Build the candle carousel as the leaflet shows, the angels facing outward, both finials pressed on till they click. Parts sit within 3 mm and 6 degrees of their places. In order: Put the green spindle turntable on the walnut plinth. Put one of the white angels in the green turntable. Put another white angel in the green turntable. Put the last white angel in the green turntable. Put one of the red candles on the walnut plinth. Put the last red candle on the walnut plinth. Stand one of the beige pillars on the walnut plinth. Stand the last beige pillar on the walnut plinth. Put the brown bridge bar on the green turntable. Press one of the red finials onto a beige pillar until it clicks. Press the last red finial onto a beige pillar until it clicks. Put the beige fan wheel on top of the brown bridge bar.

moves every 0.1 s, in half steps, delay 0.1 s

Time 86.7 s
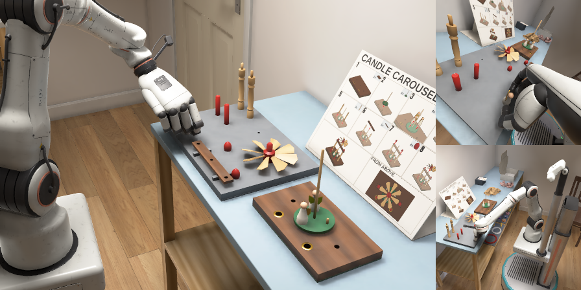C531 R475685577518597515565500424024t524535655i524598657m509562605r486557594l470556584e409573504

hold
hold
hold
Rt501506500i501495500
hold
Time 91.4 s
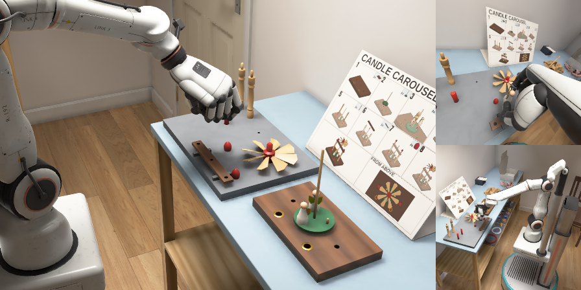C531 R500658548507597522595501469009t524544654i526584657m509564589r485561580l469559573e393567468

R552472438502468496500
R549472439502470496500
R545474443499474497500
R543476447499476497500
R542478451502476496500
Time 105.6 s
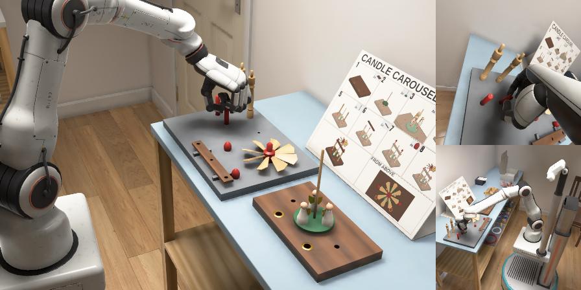C531 R504678591500600500600500492002t524548655i526581657m509561605r486557594l470556585e419575506

Rt500502499i500498499m500500499r500500499l500500499
Rt501505497i501494496m500500496r500500496l501500496
Rt501508497i501492496m500500495r500500496
Rt501507497m500500495r500500496l501501496
Rt501508497i501493497m500500495r500500496l501501496
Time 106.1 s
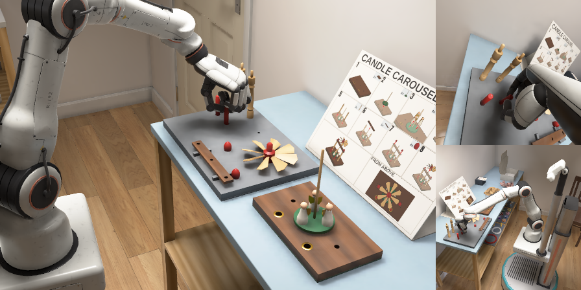C531 R504678591500600500600500492000t524550654i526580656m509562600r486557589l470556581e419575506

Rt501508497m500500496r500501496
Ri501492497m500500496r500501496l500501497
R499496497m500500496r500501496l500501497
R499490497m500500496r500501496l500501497
R499484497m500501496r500501496l500501497
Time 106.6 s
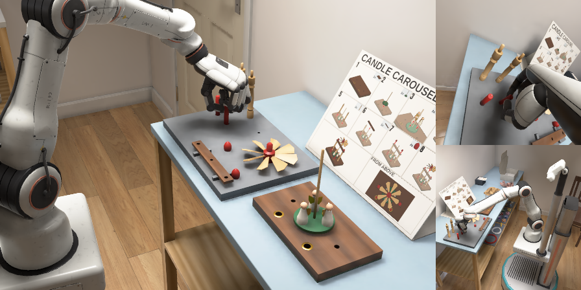C531 R504677591500600500600500492000t524550654i526579656m509562593r486558583l470558575e419575506

R499476497
R499468497m500502498r499502498l500501498
R501456498
R499450497
R499464497m500500499r500502499
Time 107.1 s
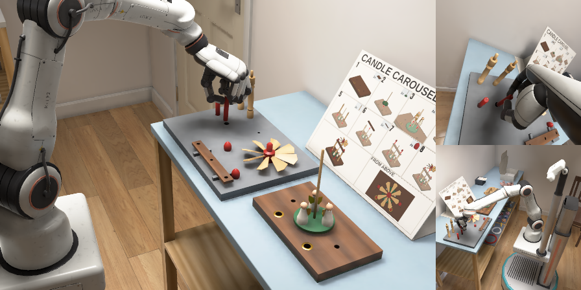C531 R504668591500600500600500492001t524550654i526579656m509564590r486560580l469559572e418574503

hold
hold
hold
hold
R498480495
R497466488
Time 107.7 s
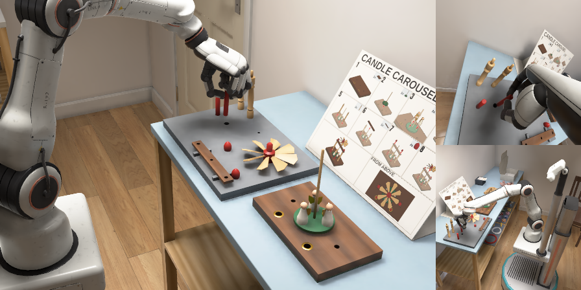C531 R504666590500600500600500492000t524550654i526579656m509564589r486561579l469559572e417574503

R488466464
R478482437
R471492413
R470500401
R468502396
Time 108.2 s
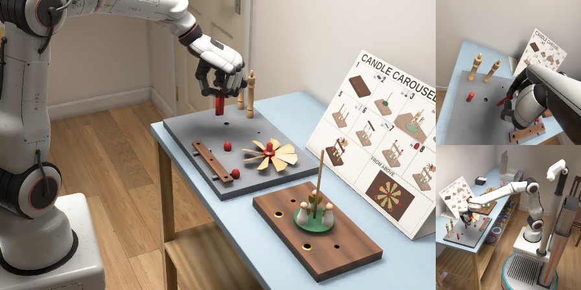C531 R499661576500600500600500493000t524550654i526579656m509564589r486561579l469559572e408568487

R470504397498500499500
R474504396
R478504394
R483504392
R488504394
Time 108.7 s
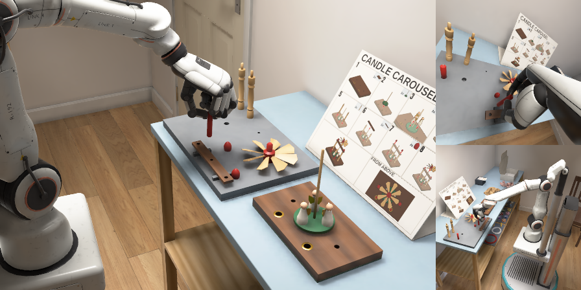C531 R492662547501600501600499493000t524550654i526579656m509564589r486561579l469559572e393568466

R498504396498502499500
R505504397
R514506395
R525504395498500499500
R534504404
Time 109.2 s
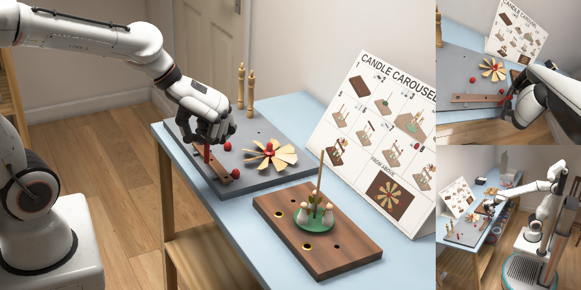C531 R493664519501600501600499493000t524550654i526579656m509564589r486561579l469559572e376571459

R543504403
R552506407
R560506411497502497500
R566504416
R570502422
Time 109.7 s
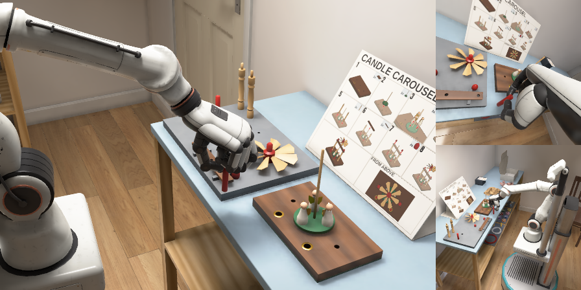C531 R507665494502600501600499493000t524550654i526579656m509564589r486561579l469559572e378570470

R575504426
R581504427
R584504430
R584504435
R581504437498500495500
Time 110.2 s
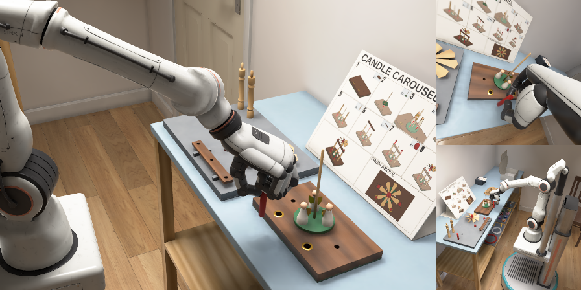C531 R528667474501600501600499493000t524550654i526579656m509564589r486561579l469559572e399567474

R572504447
R562504455
R550508466
R531514481
R515518491
